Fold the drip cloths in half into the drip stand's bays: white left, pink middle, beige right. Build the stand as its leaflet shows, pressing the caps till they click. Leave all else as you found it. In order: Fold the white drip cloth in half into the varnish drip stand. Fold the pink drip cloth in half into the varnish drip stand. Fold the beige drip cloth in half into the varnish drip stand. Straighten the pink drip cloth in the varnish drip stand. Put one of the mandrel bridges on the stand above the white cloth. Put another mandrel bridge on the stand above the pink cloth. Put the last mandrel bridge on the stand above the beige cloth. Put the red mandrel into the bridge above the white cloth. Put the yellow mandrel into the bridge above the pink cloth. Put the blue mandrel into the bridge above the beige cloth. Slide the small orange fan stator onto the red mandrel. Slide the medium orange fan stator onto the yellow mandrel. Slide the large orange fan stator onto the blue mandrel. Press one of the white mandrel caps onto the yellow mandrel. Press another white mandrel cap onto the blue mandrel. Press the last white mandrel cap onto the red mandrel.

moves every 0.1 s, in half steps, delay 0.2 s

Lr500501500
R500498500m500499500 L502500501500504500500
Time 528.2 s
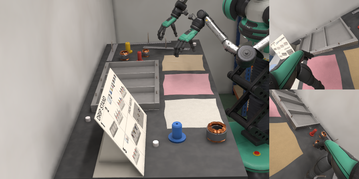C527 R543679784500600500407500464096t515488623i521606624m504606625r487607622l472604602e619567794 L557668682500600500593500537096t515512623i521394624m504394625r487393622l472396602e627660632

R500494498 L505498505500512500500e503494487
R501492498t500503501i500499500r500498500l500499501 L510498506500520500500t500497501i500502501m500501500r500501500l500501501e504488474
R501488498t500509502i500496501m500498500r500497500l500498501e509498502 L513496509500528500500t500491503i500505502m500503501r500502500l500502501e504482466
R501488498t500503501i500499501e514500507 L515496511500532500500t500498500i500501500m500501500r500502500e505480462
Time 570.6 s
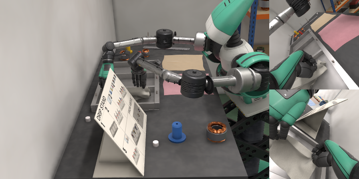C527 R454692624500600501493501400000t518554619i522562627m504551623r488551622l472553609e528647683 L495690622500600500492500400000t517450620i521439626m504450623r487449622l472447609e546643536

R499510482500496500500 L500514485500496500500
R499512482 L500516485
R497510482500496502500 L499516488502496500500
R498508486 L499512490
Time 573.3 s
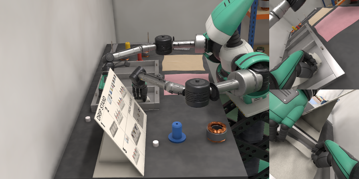C527 R454703613500600500495500400000t518552618i524562626m504552622r488557622l472558609e526652675 L495703612500600499494499400000t518451620i522439626m504446622r487444622l472440609e548650528

Rt499489502m500505501r500505500 Lt499508501i500497500m500497500
Rt500499500m500501500l500503500 Lt500501500
Lt500498500
Rt500503500m500499500 Lm500501500
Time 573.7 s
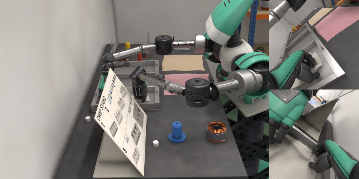C527 R454703613500600500495500400025t515526624i521565625m504566625r488566622l472568609e526652675 L495703612500600499494499400024t515473624i521435625m504434625r487435622l472432609e548650528

hold
Li500500501
hold
hold
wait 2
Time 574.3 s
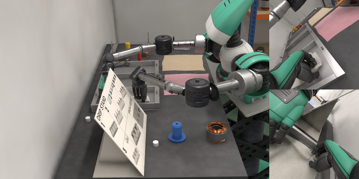C527 R454703613500600500495500400022t515528625i521565625m504565625r488566622l472568609e526652675 L495703612500600499495499400023t515472625i521435626m504435625r487435622l472432609e548650528

R500490500 L500490500
R500480500e500484500 L500480502
R500468502 L501468504502502501500e502478500
R502462508 L504462507e499478504
R503464520500498500500 L503464518
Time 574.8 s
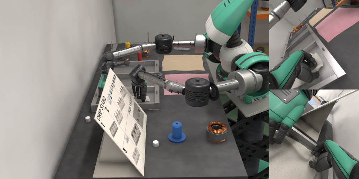C527 R454700613500600500495500400022t515528625i521565625m504565625r488566622l472568609e526651675 L495700612500600500494500400023t515472625i521435626m504435625r487435622l472432609e548649528

R504476532 L504476532
R502486541 L502486541
R503490543 L503490543
R503494534 L503494534500500500500
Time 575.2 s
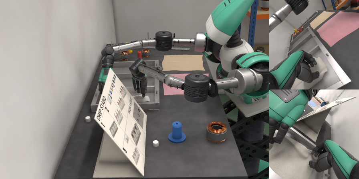C527 R454693619500600500495500400022t515528625i521565625m504565625r488566622l472568609e527647680 L496694618500600500494500400023t515472625i521435626m504435625r487435622l472432609e547645532

R504498524 L502496524
R503500512 L501498512
hold
hold
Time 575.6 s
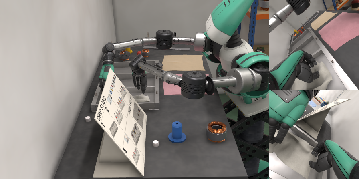C527 R455693625500600500496500400022t515528625i521565625m504565625r488566622l472568609e528647684 L496693624500600500494500400023t515472625i521435626m504435625r487435622l472432609e546645536

L502500500
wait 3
Lt500504501i500494501m500504498r500500499
Lt500516502i498481502m501515486r501511492l501504499
Lt500529501i496469500m501522467r502523475l505520488
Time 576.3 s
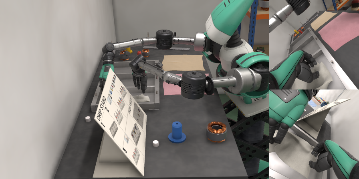C527 R455693625500600500496500400022t515528625i521565625m504565625r488566622l472568609e528647684 L496693624500600500494500400024t515473625i521433626m504436625r487435622l472432609e545645536

Lt501533498i495468497m501517461r502524455l508530468
Lt500524496m501506470r502513458l505521458
Lr501502476l501507466
Lm501500495r500498490
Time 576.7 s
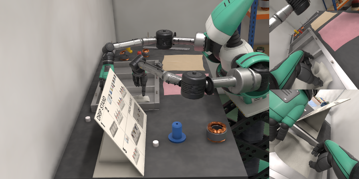C527 R455693625500600500496500400022t515528625i521565625m504565625r488566622l472568609e528647684 L496693624500600500494500400065t515507624i516397625m506458583r490462577l479462577e545645536

Lm500499496r500499496l500500496
Lt500501500m500499496r500499497l500500498
hold
hold
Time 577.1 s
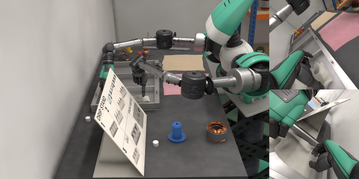C527 R455693625500600500496500400022t515528625i521565625m504565625r488566622l472568609e528647684 L496693624500600500494500400071t515512623i516395624m506457576r490460567l479462561e545645536

R501500504t500499500m500501500r500501500l500501500 L502500501500496500500t500493502i499507502l500499499
R502502508 L507500502500490500500t500488502i499513502
R505502513 L510498506500482500500t500489501i499516501e505482488
R506502515498498500500 L512498507500478500500t500489500i500511500e507480486
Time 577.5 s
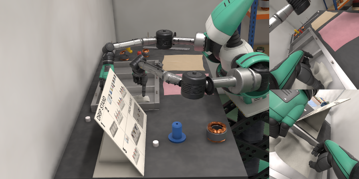C527 R455693626500600500496500400023t515528625i521565625m504566625r488567622l472569609e528648685 L497693624500600500497500400062t515506625i515402626m506456574r490460566l478461559e546644535

R506504517 L514500507500478500500t500491499i500509499e509480485
R506506517 L514500507502478500500t500490500i500511500
R505502513 L512498507500482500500t500488500i500512500
R504504509 L509500504500486500500t500488500i500512500
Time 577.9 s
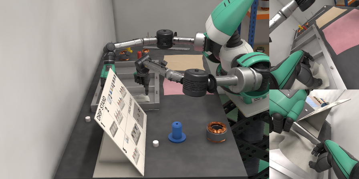C527 R456694629500600499496499400023t515527625i521565625m504566625r488567622l472569609e529648687 L499693625500600500511500401043t515494624i515416625m506456574r490460566l478461559e547641533

R501502506 Lt500490500i500512500
Lt500491500i500506500
R500498500 L502500500500500500500t500491500i500505500
Lt501491498i502512497m500500499r500500499
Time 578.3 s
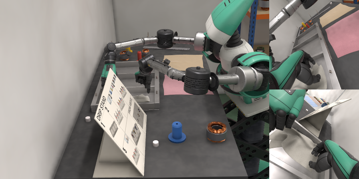C527 R456695631500600499496499400023t515527625i521565625m504566625r488567622l472569609e530648690 L500693626500600500520500402021t515480625i515431626m506457574r490460566l478461559e548638531

Lt500499500i500502500m500500501r499500500
Lt500497499i500503499m500500501r499500500
Lt501486496i502512496m500500498r500500498l501500498
Lt500499500i500497500m500499500r501500500l501500500
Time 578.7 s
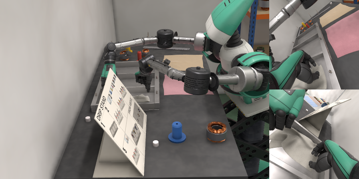C527 R456695631500600499496499400023t515527625i521565625m504566625r488567622l472569609e530648690 L501693626500600500520500402012t515473624i516437625m506457574r490460566l478461559e548638531

Li499493502m500500501
Lm500500501
hold
hold
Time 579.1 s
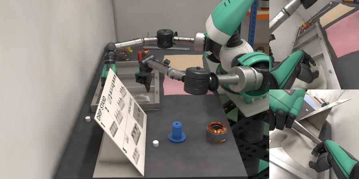C527 R456695630500600499496499400023t515527625i521565625m504566625r488567622l472569609e530648690 L501693626500600500520500402010t515471624i516436625m506456574r491460565l479461559e548638531

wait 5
R500504500498498500500 L500504500
R500510500 L500512500
R500518500498500499500 L500520500502500500500
R500522500 L502526500504500501500
R498524500496500499500 L502528500504500501500
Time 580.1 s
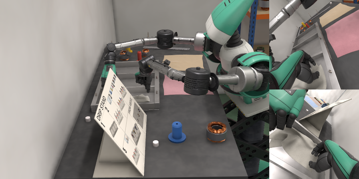C527 R456696630499600499497499400023t515527625i521565625m504566625r488567622l472569609e530649689 L501694626500600500520500402012t515472624i515434625m506456574r491460566l479461559e548639531

R498524500 L500526500
R500520500498500500500 L500522500502500500500
R500514500498500500500 L500516500e501504496
Re500498502 L500506498502500501500
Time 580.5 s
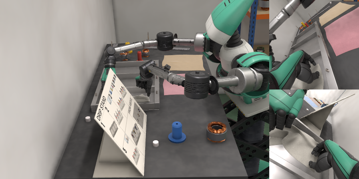C527 R456701630500600496497496400023t515527625i521565625m504566625r488567622l472569609e530653689 L501701626500600503520503402012t515472624i515434625m506456574r491460566l479461559e548643530

R500502502 L500500500
hold
hold
hold
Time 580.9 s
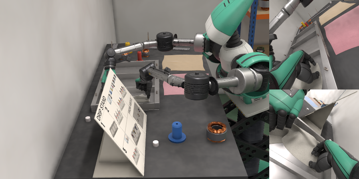C527 R456703631500600495497495400023t515527625i521565625m504566625r488567622l472569609e529653690 L501702626499600504520504402012t515472624i515434625m506456574r491460566l479461559e548643530

R502502500500502500500 L501502498
R501504498 L501504498500498500500
R502506500500502500500 L502506500
R500506500 L502506500
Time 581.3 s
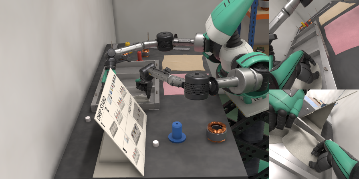C527 R456704630500600495496495400023t515527625i521565625m504566625r488567622l472569609e530653690 L501703626499600504520504402012t515472624i515434625m506456574r491460566l479461559e548643529

R500506500 L500506500
R500506500 L500504500
R500510500 L500504502
L500506502
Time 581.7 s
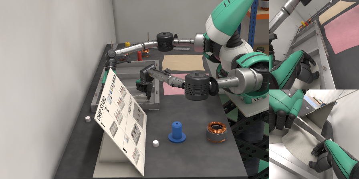C527 R456704630500600495496495400023t515528625i521565625m504566625r488567622l472569609e530653690 L501704626499600504520504402012t515472624i515434625m506456574r491460566l479461559e548644530

L500506500
R500508500t500501500r500497500l500498500 L498506500t500498501i500501500
Rt500505499i500498500m500499500r500493500l500494500 L498508500t500496500i500505499
Rt500501500i500499500m500498500r500499500l500498500 Lt501488497i501513496m500500497r499500498l500500498
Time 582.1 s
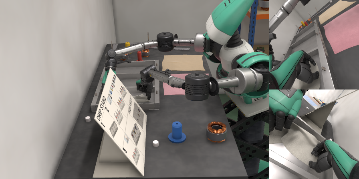C527 R456704630500600496496496400023t515528624i521565625m504566625r488566622l472568609e530653690 L501705626499600504520504402011t515472624i516435625m506456574r491460566l479461559e548644530

Rt501504499i500498499r500496500l500496500 L500506498t502482494i503518494r500500497
Rt500500501i501498500m500498500r500501500l501500500 Li502514495m500500497r500500497l501500497
Rt500502500i500498500r500496500l500496500 Lt502488496i502511496m500500497r500500497
Rt501511497i500493499m500497499l500497500 L500502500t501493498i501506498m500500497r500500497l501499498
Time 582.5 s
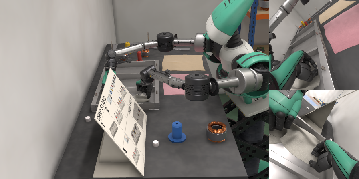C527 R456705630500600496496496400017t515532624i521563625m504564625r488562622l472564609e530653690 L501705626499600504520504402000t516458620i517449621m506456571r490460563l479461557e548645530

Rt500502500i500499500m500499500r500499500l500499500 L500504500t501496499i501504499m500500497r500500497l500500498
Rt500496501r500503500l500503500 Lt500499500i500502500m500500497r500500497l500500498
R500504500t499491503i500503501 L500504500t500501501i500500501m500500497l500500498
R500506500t499491502 L498506500t500502501i499499501m500500497r500499498l500499498
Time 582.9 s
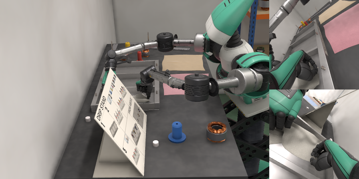C527 R456705630500600495496495400009t515537623i521561625m504562625r488561622l472563609e530654690 L501705626499600504520504402000t516459621i517448623m506456567r491460560l479460554e548645529

R500508502t500492502 Lt500503501i499498501
Rt500497501i500498500m500498500r500498500l500498500 Lt500503501i499497501m500499500r499499500l500499500
R499510502t501502500i500497499m500499500r500494500l500494500 Lt500504502i499496502m500500502r499500501l500500501
Rt500500501i500497500m500498500r500498500l501497500 Li499494502m500501510r500501508l500502507
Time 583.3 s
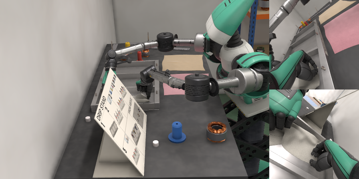C527 R456705630500600495496495400013t515534624i521562626m504562625r488562622l472564609e530654690 L501705626499600505520505402000t515460622i517447623m507456565r490459558l479459552e548645530

Rt501502499i500497499r500495500l501496500 Lt500500501i500501500m500501508
Rt501513496i500492498m500496499l500497500 L500508498t501493498i501508497m500500502r500499502l500500502
Rt501500500i500499500m500499500r500499500l500499500 L500506498t501492498i502509497m500500497r500500497l501499497
R500506500t501506498i500496499m500498499r500498500l500498500 Lt501496499i501504499r500500497l501499497
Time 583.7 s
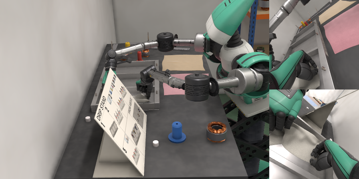C527 R456705630500600495496495400007t515537623i521558625m504560625r488558622l473559610e530654690 L501705626499600505520505402000t515460623i517446624m507457573r490460565l479461559e548645530

Rt502514494i499492497m500495498r500498500 Lt500499500i500501500m500500497r500500497l501499498
Rt502519492i499490496m500494498 L500506500t501498499i500503499m500500497r500500497l500500498
R498506500t503521490i499488495m500494498l500499500 Lt501493498i501508497m500500497l500500498
Rm500496498r500499500l500499500 Lm500500497r500499497l500500498
